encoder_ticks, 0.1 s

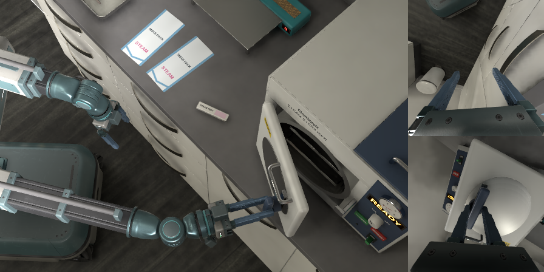R joints 12 122 144 90 -29 -108, 931 -236 1079, 95 30 0, -29 91 -30, 28. L joints -16 2 18 0 -78 0, 504 41 847, 20 -5 -98, 27 96 0, 80. Torso joints 591. Camera 830 -582 2426, -4 36 -93, 100 4 -3
2183,122,144,3073,1715,825,28,1866,2,18,2045,1164,2049,80,591

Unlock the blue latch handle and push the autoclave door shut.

2196,138,160,3071,1639,908,0,1865,2,18,2045,1164,2049,80,591
